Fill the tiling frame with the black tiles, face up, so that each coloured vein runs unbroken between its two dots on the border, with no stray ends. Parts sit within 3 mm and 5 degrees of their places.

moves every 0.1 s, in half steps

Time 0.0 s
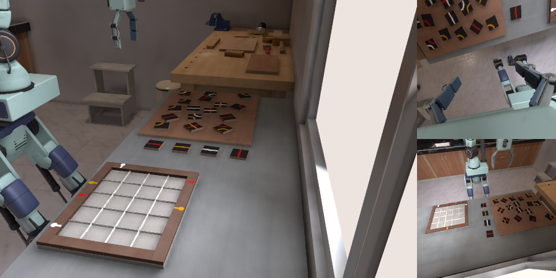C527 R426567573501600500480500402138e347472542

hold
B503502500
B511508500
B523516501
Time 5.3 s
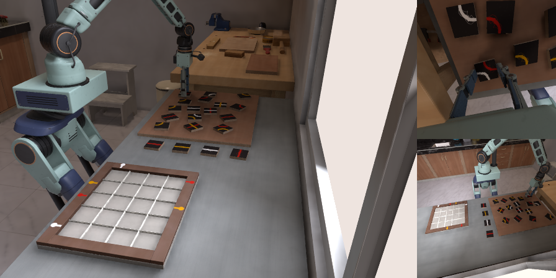C527 R475634639500600500488500401054e424503601

hold
hold
R500500500500500500493
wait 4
R499482498500498500500
R498466494500496500500
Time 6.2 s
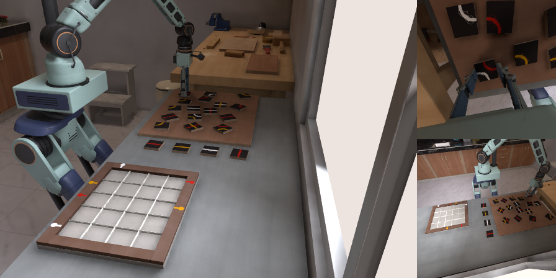C527 R475633639500600500488500401054e423502600

R496460470500492500500
R492468439500486500500
R489474413500480500500
R486480397501478502500
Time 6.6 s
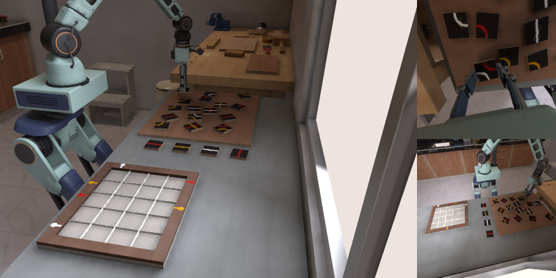C527 R473625628501600500498500400054e421494591

R485486389501476502500
R485488389498476501500
R486490391498476501500
R485492389498476501500
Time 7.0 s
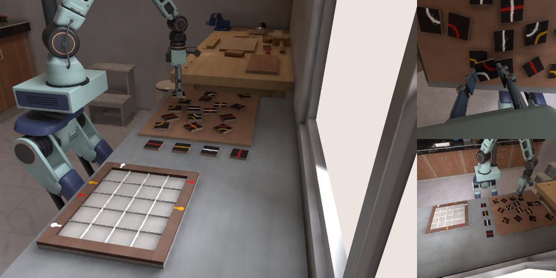C527 R470622604501600501516500401054e418486577

R485494389499476503500
R486496391499476503500
R486496391498476501500
R486496391498476501500
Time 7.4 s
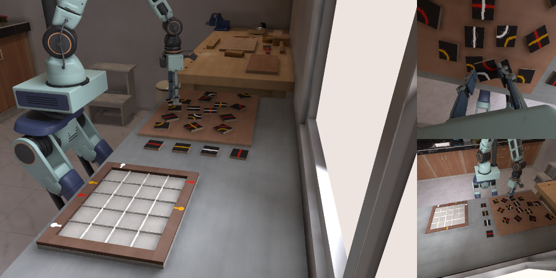C527 R467621579500600500534500406054e416481564

R484496391498478501500
R485498389498476501500
R488498390500476500500
R487498388500476500500
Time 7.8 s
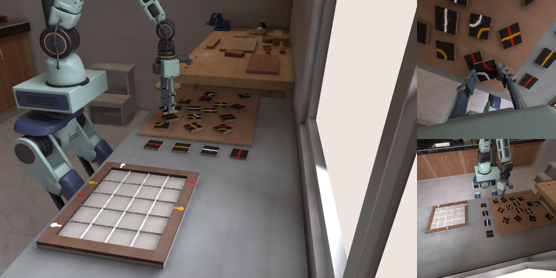C527 R463621556500600500550500414054e413479552

R485498389498476501500
R485498389498476501500
R486500391498476501500
R486500391498476501500e498504463
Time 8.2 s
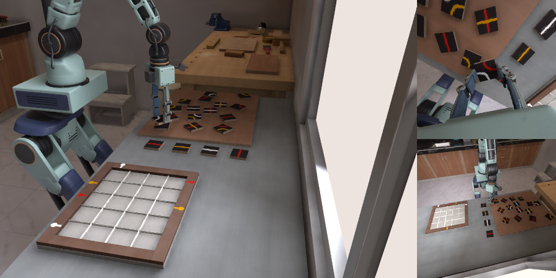C527 R460621532500600500565501424054e411478542

R485500389498476501500
R486502391498476501500
R485504389498474501500
R486502391498476501500
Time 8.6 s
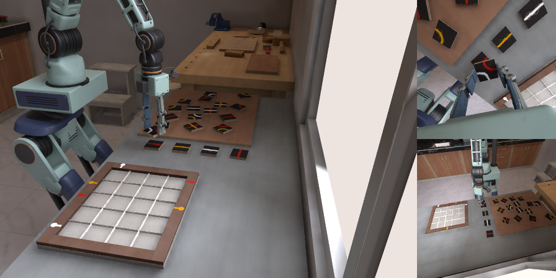C527 R456621507499600500578501437054e410480531

R486502391497476499500
R486504391499476498500
R488504390500476500500
R487506388498476501500
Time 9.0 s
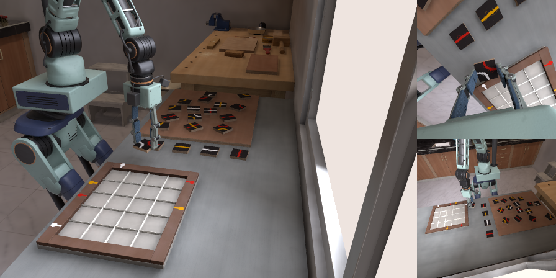C527 R453622483499600500588501452054e409484519

R485508389497476499500
R486508393497476499500
R487510394497476499500
R488512403498476501500
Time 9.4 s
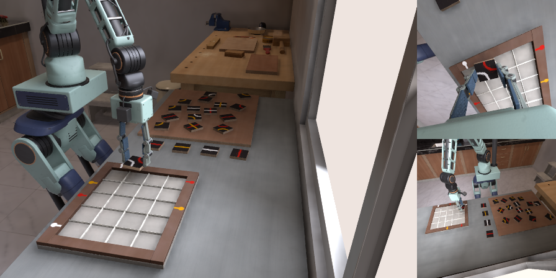C527 R450624460500600499595500469054e408491505

R489514419498480501500
R493516437497484499500
R495516461499490498500
R497512480500494500500
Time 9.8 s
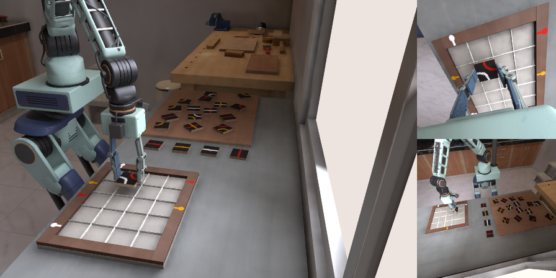C527 R448627445500600499598500481054e407497496

R500506494
hold
R500500500
hold
hold
